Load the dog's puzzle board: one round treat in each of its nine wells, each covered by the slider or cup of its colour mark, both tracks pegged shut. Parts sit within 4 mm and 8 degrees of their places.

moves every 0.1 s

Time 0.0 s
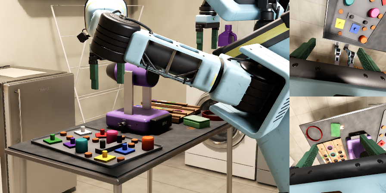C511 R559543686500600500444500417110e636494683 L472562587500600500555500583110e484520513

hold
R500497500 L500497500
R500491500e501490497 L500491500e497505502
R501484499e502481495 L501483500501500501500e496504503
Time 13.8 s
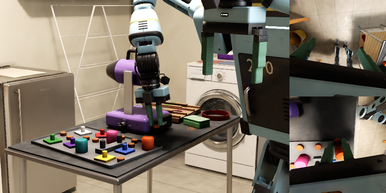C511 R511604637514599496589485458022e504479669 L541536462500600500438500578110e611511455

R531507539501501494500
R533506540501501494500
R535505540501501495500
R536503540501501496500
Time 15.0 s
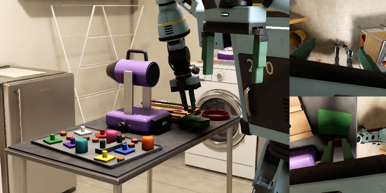C511 R544603694520598496585481452022e518475682 L542535462500600500438500578110e611512455

R489492551501502507500
R483493550500502508500
R478496548500501507500
R474498548501501507500
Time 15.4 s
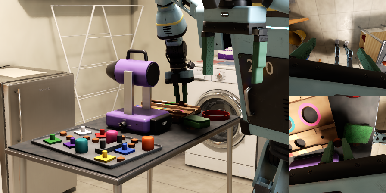C511 R536600715509599495586490450022e518478683 L541535462500600500438500578110e611512455

R470500546501501507500
R468502544501500506500
R466504543501500505500
R465505541501500505500
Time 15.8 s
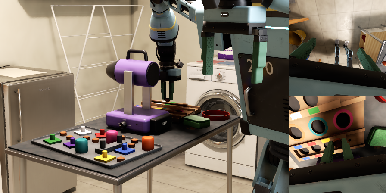C511 R521601734501600496586497449022e516486687 L541535462500600500438500578110e611512455

R464505540502500503500
R463506539502500502500
R464506536502500501500
R466506534502499500500
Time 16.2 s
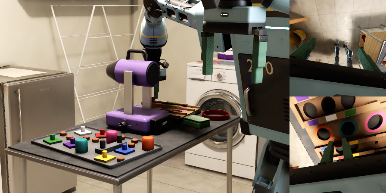C511 R505603750499600498586500450022e514499692 L541535462500600500438500578110e611512455

R474505526502499499500
R482504516
R491501508
hold
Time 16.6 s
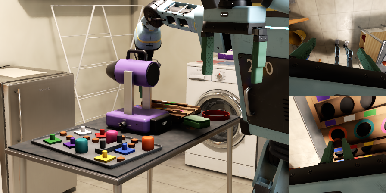C511 R499605756500600499587500450022e514508694 L541535462500600500438500578110e611512455

R500500500
hold
hold
hold
R501509501
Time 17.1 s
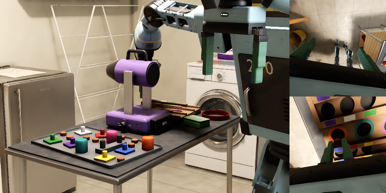C511 R499605756499600499587500450022e514508694 L541535462500600500438500578110e611512455

R502518502
R502522501501500500500
R501518501501500501500
R501512500
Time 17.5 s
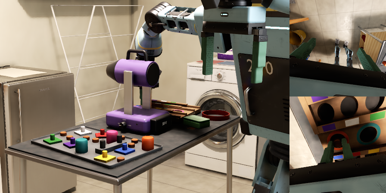C511 R500613757499600500587501450022e515513696 L541535462500600500438500578110e611512455

R500507500
R500504500
R500502500500500500510
R500501500500500500506
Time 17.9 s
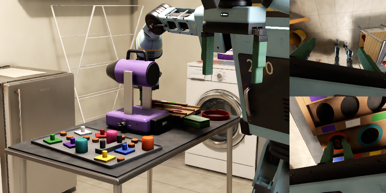C511 R500615757499600500587501450030e515515696 L541535462500600500438500578110e611512455

hold
R500500500
R499498500
R500491500
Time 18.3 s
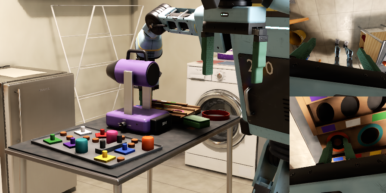C511 R499614757499600500587501450028e515515696 L541535462500600500438500578110e611512455

R502483497
R511477486500498499500
R522476473499497498508
R530483463498496498500
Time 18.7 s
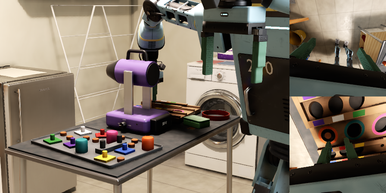C511 R506605749500600499588500453036e513502692 L541535462500600500438500578110e611512455

R533492458498496497500
R534498456497495496500
R534499456497495495500
R534500456497495495500
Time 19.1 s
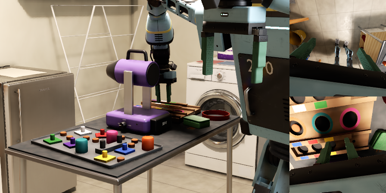C511 R521604730506600497591493459036e514489687 L541535462500600500438500578110e611512455

R533500454496495494500
R532500454496495494500
R531500453496494495500
R529500452496494495500
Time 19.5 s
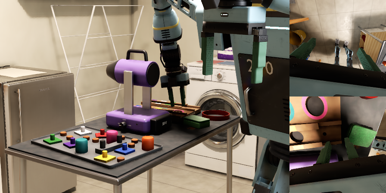C511 R535604710514599492593484468036e516481685 L541536462500600500438500578110e611512455

R528500451495493494500
R525501450495493494500
R521501448494493494500
R516501447493492494500
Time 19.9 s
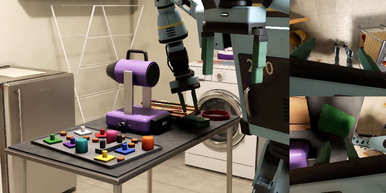C511 R546604688524596487594474479036e517478683 L541535462500600500438500578110e611512455

R511501446493491494500
R503500445493491494500
R495498445492490494500
R487497447492490495500
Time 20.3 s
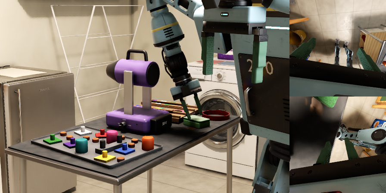C511 R547604665535592482593464497036e509479675 L541535462500600500438500578110e611512455

R481497449492490496500
R475497451492490497500
R471497453492490498500
R467497456493490500500
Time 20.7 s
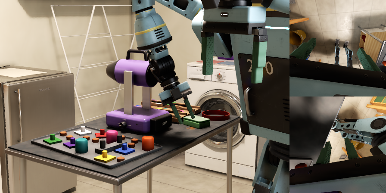C511 R537603644542588478590460515036e498480655 L541535462500600500438500578110e611512455

R464497458494489501500e491493456
R461498460495488503500e497492466
R460498462497488505500e501492475
R459499464498488507500e503491487
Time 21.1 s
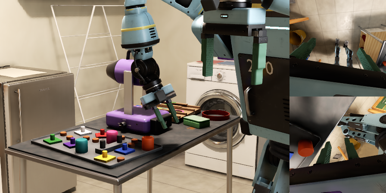C511 R521602626542589481588466534036e496477638 L541536462500600500438500578110e611512455

R458498465499487509500e503494495
R459500468502487510500e501498498
R459499468503487511500e500499497
R462502470503487511500e497504494
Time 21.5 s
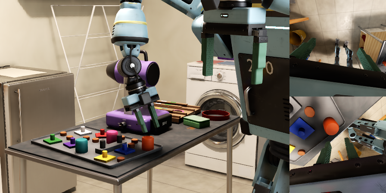C511 R504602612532594491583477551036e496476636 L541536462501600500438500578110e611512455

R463501470503487512500e496506493
R466503472504488513500e494509493
R469503473503489514500e494510493
R471507471502490515500e492514491
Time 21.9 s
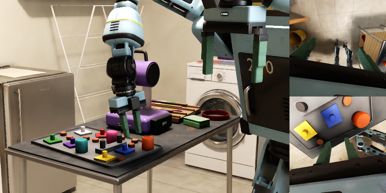C511 R490603599514599499576490564036e494479633 L541535462500600500438500578110e611511455

R473510469501491514500e491516489
R479510473500493511500e492515488
R487509481500496506500e494513491 Le499502500
R493504490499498503500e497507497
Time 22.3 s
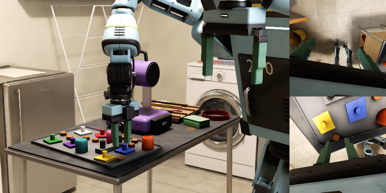C511 R482607588501600500571499571036e490486628 L541535462500600500438500578110e611512455

hold
R501502501
hold
hold
hold
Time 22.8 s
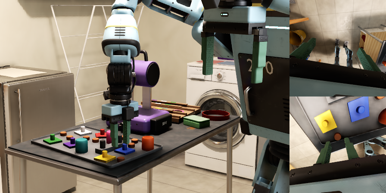C511 R482607588500600500570500571036e490487628 L541535462500600500438500578110e611512455

R500511500e496510499
R500521498e492521500
R500523499e491526503
R499519499e493521505
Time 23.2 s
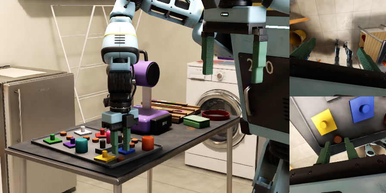C511 R482614587500600500570500571036e488494629 L541535462500600500438500578110e611511455

R500515500e495516503
R500508499e497510505
R500504500e498508507
Re498508507
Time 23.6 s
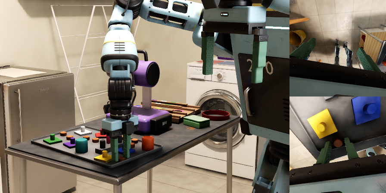C511 R482618587500600500570500571036e486500630 L541536462500600500438500578110e611512455

hold
hold
hold
R500500500500500500481
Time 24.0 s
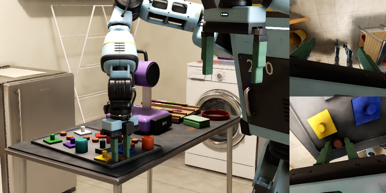C511 R482618587500600500570500571036e486500632 L541535462500600500438500578110e611512455

hold
hold
hold
R500499500
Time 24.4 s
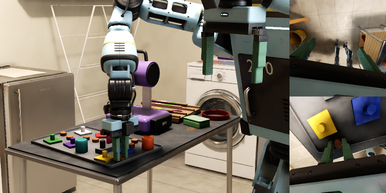C511 R482618587500600500570500571022e486500632 L541535462500600500438500578110e611512455

R500492500500500500493e501498509
R502482501e502496520
R508469507500502499500e507485530
R517463516499504498500
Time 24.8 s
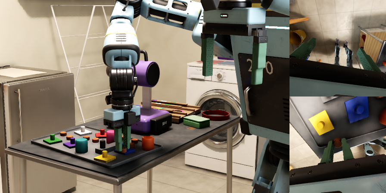C511 R484608589501600499572500570022e487498639 L541535462500600500438500578110e611512455

R526467524498506497500
R536483533499508494500
R539490535497510491500
R539496534495511490500e521508556 Le500499499
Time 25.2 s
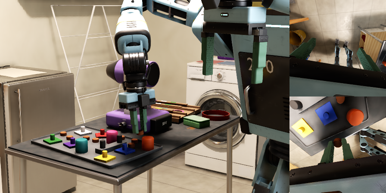C511 R499600603510599494580496560022e494492660 L541536462500600500438500578110e611511455

R536500531494511490500e523512551
R532502528495510491500e525513548
R530502525496510491500e523506535
R530505526496510491500e517487515
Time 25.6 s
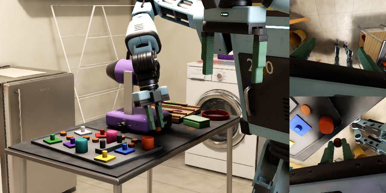C511 R512601616521596484587489547022e503497680 L541535462500600500438500578110e611511455

R529506527496510492500e511474500
R529506532498511492500e510475497
R531507537499512492504e512482503
R533508541500513492500e512486505
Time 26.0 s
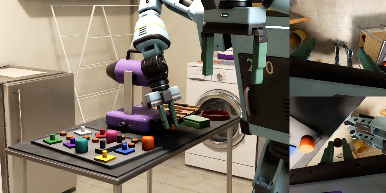C511 R525604630529593476592480532022e509487681 L541536462500600500438500578110e611511455

R533507545502513494500e512488505
R531506547504512496500e514490507
R529503548505512497500e517490510
R526501549506512499500e521489512
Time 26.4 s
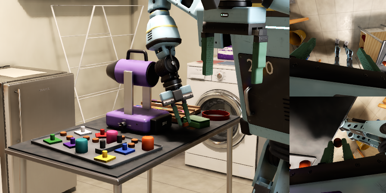C511 R537606651529593475596474513022e515482685 L541535462500600500438500578110e611511455

R521499552508511501500
R518499554509511501500
R514497556509511502500
R509496556508511503500
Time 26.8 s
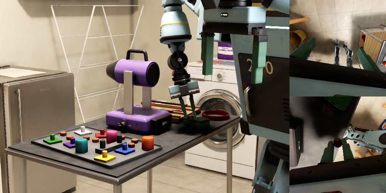C511 R543606674522596482597477493022e528477692 L541536462500600500438500578110e611511455

R505496556508511504500
R500496557508511504500
R495496557507510504500e544498513
R489496555506510504500e540503512
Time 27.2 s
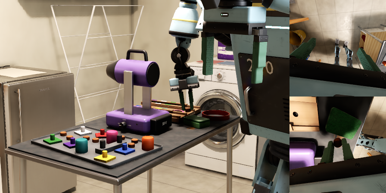C511 R542604698513599489596485476022e548474699 L541536462500600500438500578110e611511455

R485497555506510504500e530507510
R481498553505509504500e520511509
R478499552505508504500e514514510
R475500551505508504500e507517510
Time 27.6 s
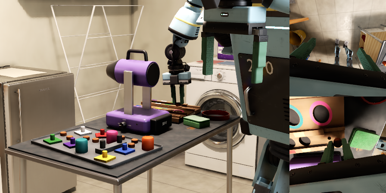C511 R533603721506600495592493462022e559479704 L541535462500600500438500578110e611511455

R473501550505508504500e502519510
R472502547504507504500
R471503546503507504500
R476504538503505503500
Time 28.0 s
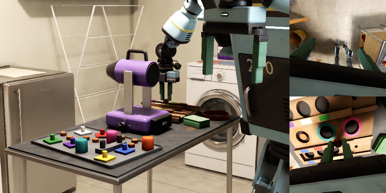C511 R521604741500600499588500452022e558489708 L541535462500600500438500578110e611511455

R482503527502504501500
R490502516
hold
hold
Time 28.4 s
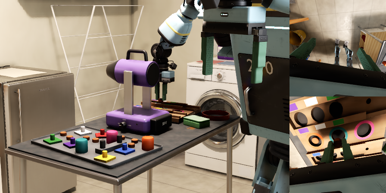C511 R517605747499600500586500450022e555494710 L541535462500600500438500578110e611511455

hold
hold
R500510500
R501519501
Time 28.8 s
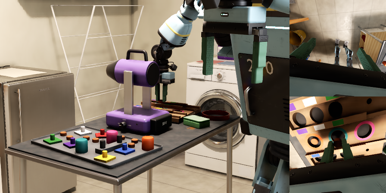C511 R518608747499600500586500450022e555495710 L541536462500600500438500578110e611511455

R501521500
R501517501e500512503
R501512500
R500507500
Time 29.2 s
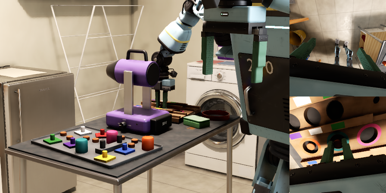C511 R518614747499600500586500450022e554501711 L541535462500600500438500578110e611511455

R500504500
R500502500500500501510
R500501500500500501506
hold
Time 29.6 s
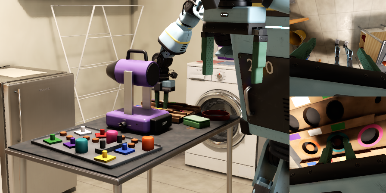C511 R518615747498600500586501450028e554502712 L541536462500600500438500578110e611511455

hold
R500498500
R500491500
R502484497
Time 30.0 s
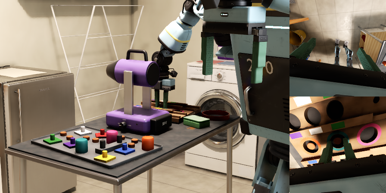C511 R518612747498600500586501450028e554500711 L541535462500600500438500578110e611511455

R511478486498502501500
R520477473496503502508
R528483463495504503500
R530493458494505505500e534479493
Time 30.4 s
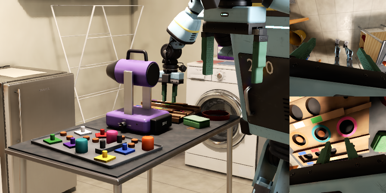C511 R527605735495600495584501446036e562489708 L541535462500600500438500578110e611511455

R529499455493505507500e538487494
R526500453492506508500e534489492
R524500450492507507500e524487491
R520499450493507506500e517487491
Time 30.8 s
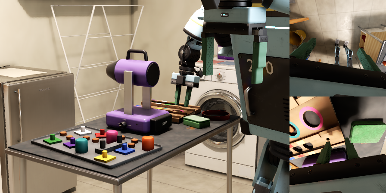C511 R539604714483597485578504438036e576482705 L541535462500600500438500578110e611512455

R515499450493507505500e508488493
R511500451493507504500e500491495
R505501449492507503500e498496498
R500501447491507502500
